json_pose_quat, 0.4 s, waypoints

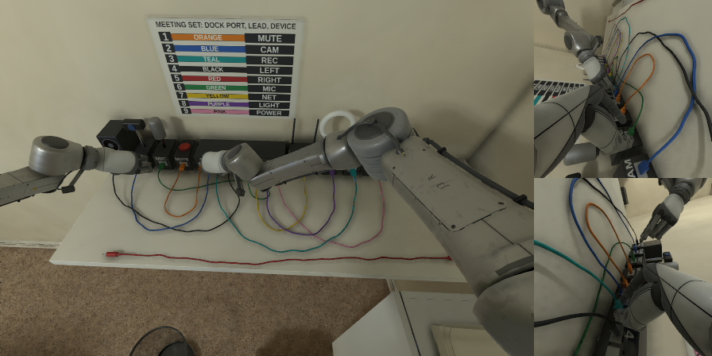R 725 169 44, 65 -2 -76, 9 99 5, 4, tips 16 37 133, 17 65 135, 7 49 67, -11 47 60. L 683 409 82, 64 -3 -77, 4 100 0, 13, tips 15 -30 134, 16 -72 135, 7 -47 80, -11 -43 72. Base. Head 0 47. Camera 134 3 632, 68 0 -73, 0 -100 0
{"right": {"position": [0.725, 0.169, 0.044], "rotation": [0.348, 0.052, 0.936, 0.008], "gripper": 0.004, "thumb": [0.016, 0.037, 0.133], "index": [0.017, 0.065, 0.135], "middle": [0.007, 0.049, 0.067], "ring": [-0.011, 0.047, 0.060]}, "left": {"position": [0.683, 0.409, 0.082], "rotation": [0.343, 0.017, 0.939, -0.009], "gripper": 0.013, "thumb": [0.015, -0.030, 0.134], "index": [0.016, -0.072, 0.135], "middle": [0.007, -0.047, 0.080], "ring": [-0.011, -0.043, 0.072]}, "base": [0.000, 0.000, 0.000], "head": [-0.001, 0.819]}

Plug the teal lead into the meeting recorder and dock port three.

{"right": {"position": [0.736, 0.167, 0.042], "rotation": [0.349, 0.053, 0.935, 0.008], "gripper": 0.000, "thumb": [0.022, 0.068, 0.119], "index": [0.023, 0.035, 0.120], "middle": [0.007, 0.048, 0.068]}, "left": {"position": [0.684, 0.409, 0.081], "rotation": [0.342, 0.017, 0.939, -0.009], "index": [0.016, -0.071, 0.135]}, "head": [-0.002, 0.819]}
